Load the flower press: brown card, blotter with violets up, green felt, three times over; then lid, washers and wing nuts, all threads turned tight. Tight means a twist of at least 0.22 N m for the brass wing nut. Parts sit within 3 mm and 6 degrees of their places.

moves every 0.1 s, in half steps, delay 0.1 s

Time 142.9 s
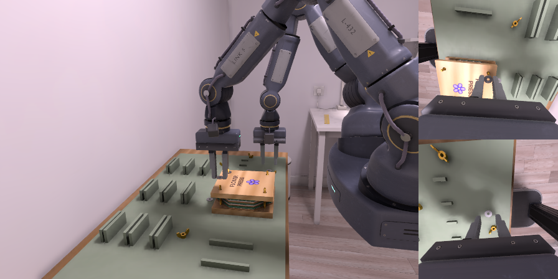C516 R551599501500600500597500477033e572465497 L504580434500600500403500523019e551465406

hold
R500498498
hold
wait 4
R502508498 L500506498
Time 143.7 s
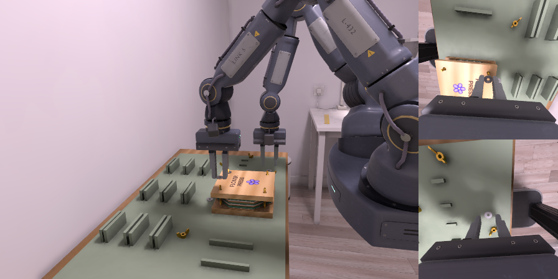C516 R551599501500600500597500477033e572465497 L504580434500600500403500523019e551465406

R502518498 L500514498
R502526498 L500522498
R500526498 L502524498
R500520498 L502522498
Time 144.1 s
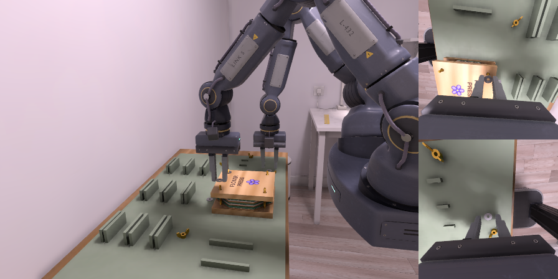C516 R551602501500600500597500477033e569467497 L504583434500600500403500523019e550467407

R500512498 L502516498
hold
hold
L500502500
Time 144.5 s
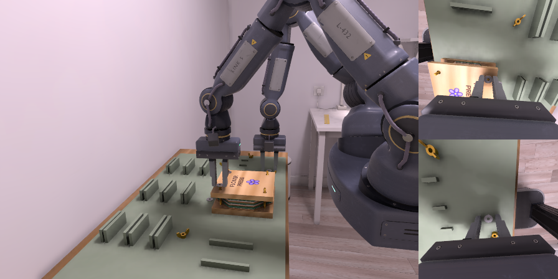C516 R550605501500600500597500477032e566469498 L504586434500600500403500523019e548468408

hold
L502498500
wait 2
L502506498
L502512498
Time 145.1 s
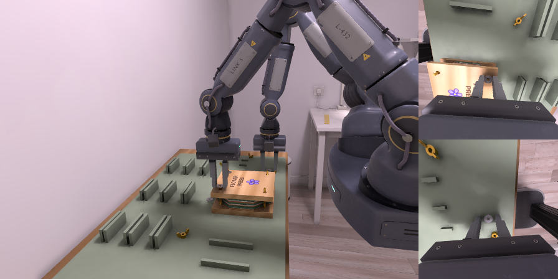C516 R550605501500600500597500477032e567469498 L504586434500600500403500523019e548469408

L502510498
R502504498500500500468 L500504498500500500514
hold
hold
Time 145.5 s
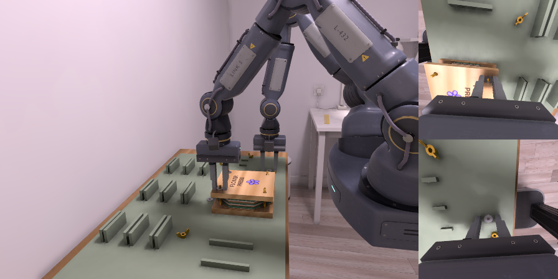C516 R550605501500600500597500477032e567469498 L504588434500600500403500523019e547469409

L502498500
hold
hold
R504502498 L502496498
R502492498 L502486498
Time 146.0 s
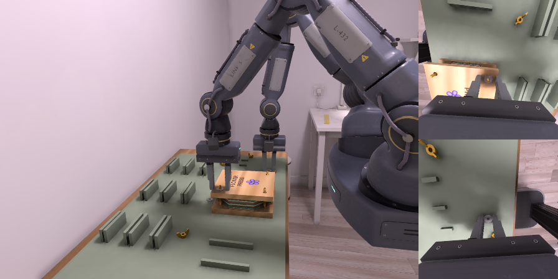C516 R550605500500600500597500477019e567469498 L504588434500600500403500523033e547469409

R502478492 L502470498
R497450474 L502452500500498500500
R491426450e551446449 L500438504500494500500
R483410413 L495424512500482500500
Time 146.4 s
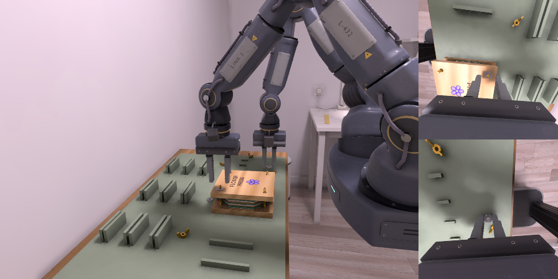C516 R550598497500600500597500477019e571465495 L504581434500600500403500522033e550467407

R473408381 L489414521500468500500e536480502
R470418361 L484420533500452500500e533490516
R470434361 L482438541500440500500e522502529
R473454377 L480462543500432500500e510514539
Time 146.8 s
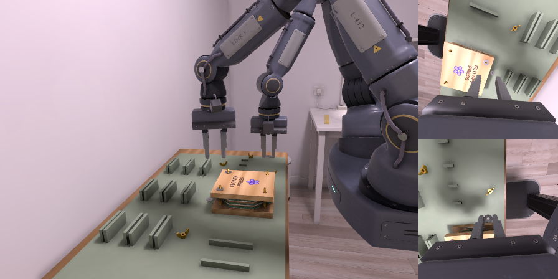C516 R544580473500600501597500477019e583455479 L501565440500600500400500496033e557462407

R481476405 L480488541500428500500e505522548
R489496441 L484520535500426500500e497532552
R495510474 L487550527500428500500e491540553
R499518490 L493590518500428500500
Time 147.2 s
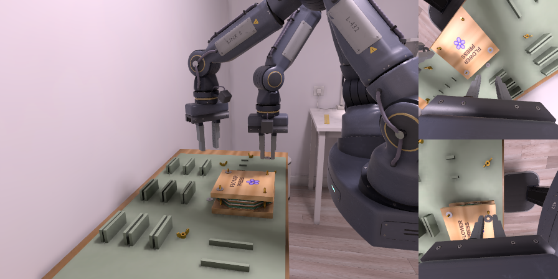C516 R540576456500600500597500477019e584454469 L497565448501600500415500447033e558466416

R502520498 L495616512500432502500
R502514500 L498630504500442502500
R502506500 L500624500502454502500
L502588500502470500500
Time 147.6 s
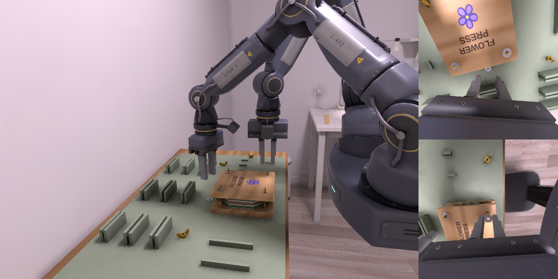C516 R540580456500600500597500477019e581455467 L496589450500600500447500415033e553479427

R502500498 L504550498500484500500e489534521
L502518500
L502504500
hold
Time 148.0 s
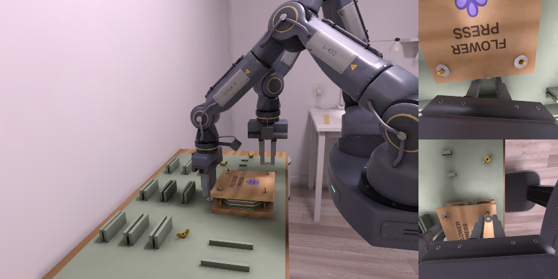C516 R540580456500600500597500477019e581455467 L496599450500600500456500410033e550487432

hold
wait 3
R502506500 L502508498
R502514500 L500518498
R502522500 L500526500
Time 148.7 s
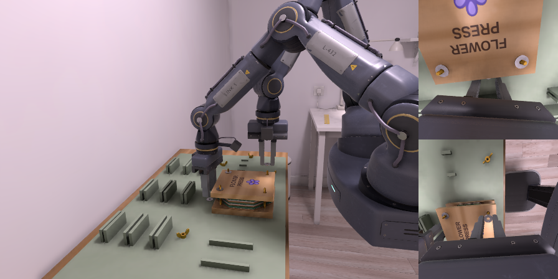C516 R540581456500600500597500477019e580456467 L496601450500600500456500410033e550488432

R502524500 L500526500
R502522500 L502520500
R502516498 L502510500
R500508498
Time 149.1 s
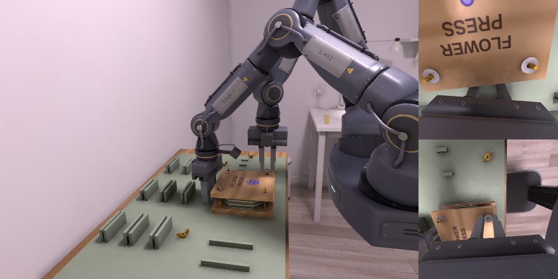C516 R540586456500600500597500477019e576458466 L496605450500600500456500410032e548490433

hold
hold
hold
R502506500
R502512500
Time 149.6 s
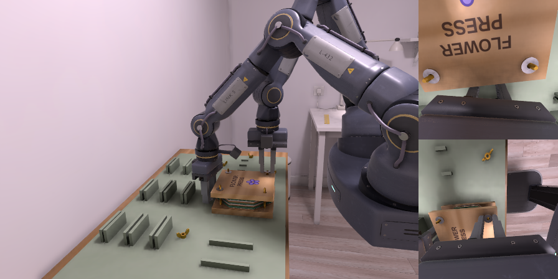C516 R540586456500600500597500477019e575458465 L496605450500600500456500410032e548490433

R502510500
R502504500500500500513 L502502498500500500468
hold
hold
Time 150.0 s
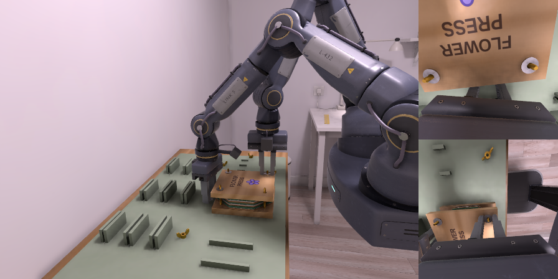C516 R540588456500600500597500477019e574459465 L496605450500600500456500410033e548490433

hold
hold
hold
R502496498 L502500500
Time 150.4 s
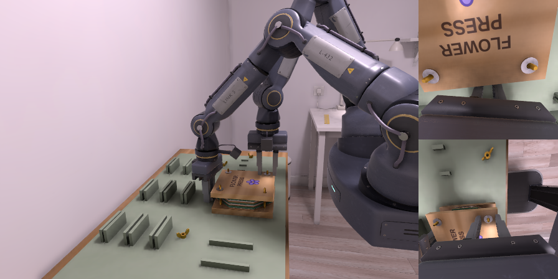C516 R540589456500600500597500477032e574460465 L496605450500600500456500410018e548490433

R502486498 L502482500
R500476500 L502458498
R502474502 L506422496
R503478510 L514402491
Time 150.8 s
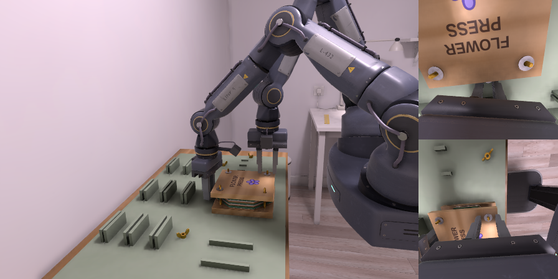C516 R540586456500600500597500477032e576458466 L496601450500600500456500410018e549488432

R502484534500496500500 L533400480e551432473
R500488564500492500497 L554414467e560430469
R500494602500490500500 L583434449e570426460
R499502634500488500500 L605452434e577424452
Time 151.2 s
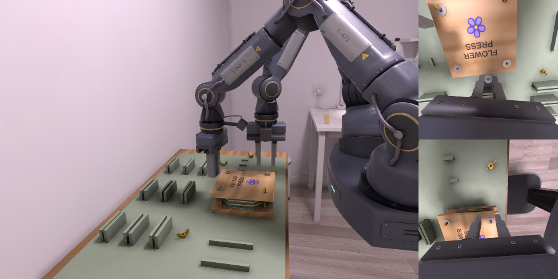C516 R540583463500600500598500479032e579456472 L502582446500600500456500410018e559473426

R499510658500486500500 L618472425e577432446
R498516674500484502500 L620486425e573442444
R498522680502484502500 L595500441
R498528678502484500500 L564508458
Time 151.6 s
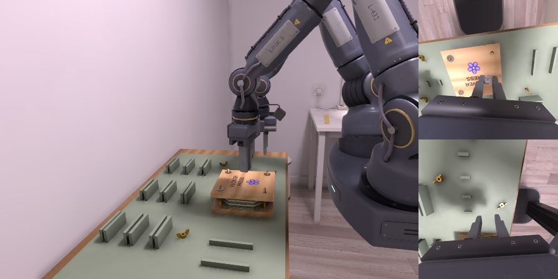C516 R539584494500600499599500489029e580459492 L525575432500600501456500410018e575459414

R495534663502484500500e487544583 L531518478
R498536638502484500500 L512522491
R500534600502486502500 L504520496
R500532568500488502500 L502514498
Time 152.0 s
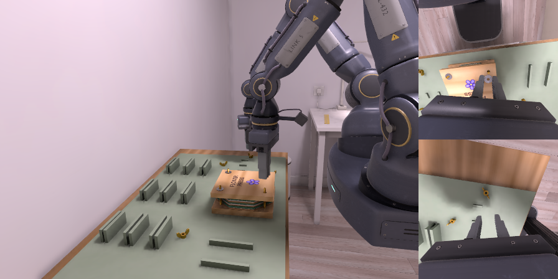C516 R539592531500600500600500502029e578469513 L533578427500600500456500410018e577457412

R500522532500490502500 L502506498
R501516512502494500500
hold
hold
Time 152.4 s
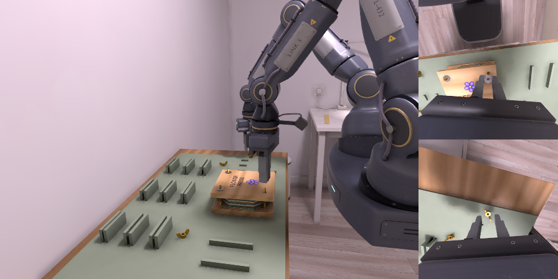C516 R539597538500600500600500508029e576473517 L533580427500600500456500410018e577458412

hold
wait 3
R500498496
hold
hold
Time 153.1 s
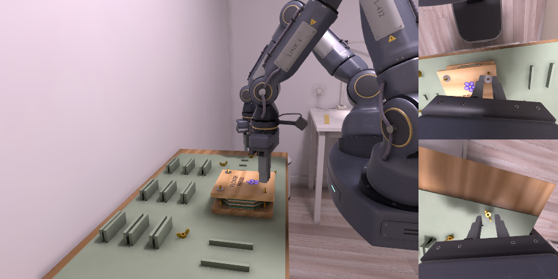C516 R539597538500600500600500508029e576473516 L533580427500600500456500410018e577458412

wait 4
R502508498 L502506496
R502518498500498500500 L502514496
R502528498 L500522496
R502532498 L500524498
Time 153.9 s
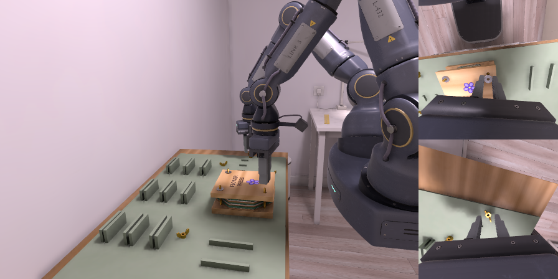C516 R539599538500600500600500508029e575474517 L533581426500600500456500410018e575458413

R502526498 L502522498
R500516498 L502516498
R500506498 L502508498
hold
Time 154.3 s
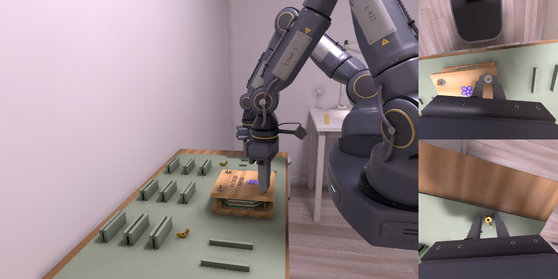C516 R539605538500600500600500509029e573478519 L533586427500600500456500410018e572460415

hold
L502506498
L502512498
L502512498
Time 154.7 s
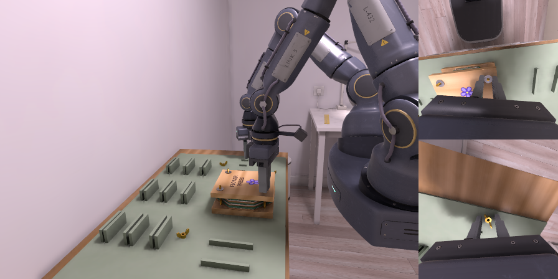C516 R539605538500600500600500509029e572478519 L533587427500600500456500410018e571461415

R502500498500500500471 L502506498500500500514
hold
hold
hold
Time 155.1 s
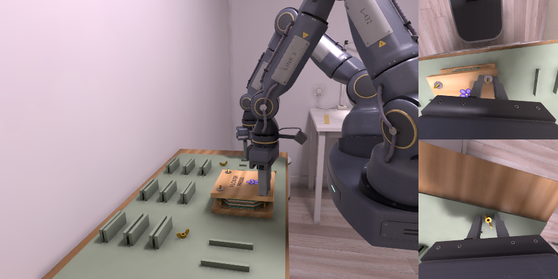C516 R539605538500600500600500509029e573478519 L533588427500600500456500410030e570461416

hold
L500498498
hold
hold
L502498498
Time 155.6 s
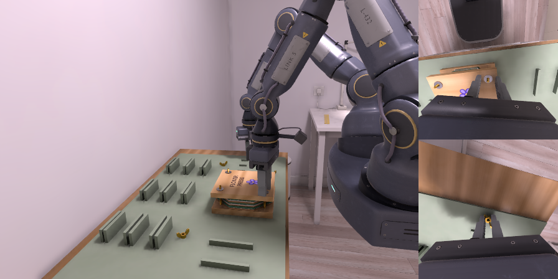C516 R539605538500600500600500509013e573478519 L533588426500600500456500410032e570461416

R500494496 L502486498
R500482494 L502476498
R495464480 L500474498
R488448461500502500500 L496480494500506500500
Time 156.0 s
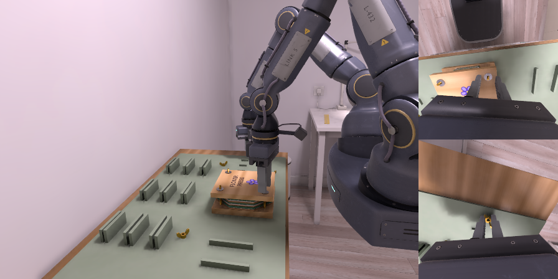C516 R538601536500600500600500509013e574475517 L533585427500600500456500410032e573460414

R474436425500506500500 L483484489500518500500
R464430396500508500500e502452426 L471488484500532500497
R455432370500508500500 L451494477500548500500
R448436349500510500500 L432498470502562500500e440508469
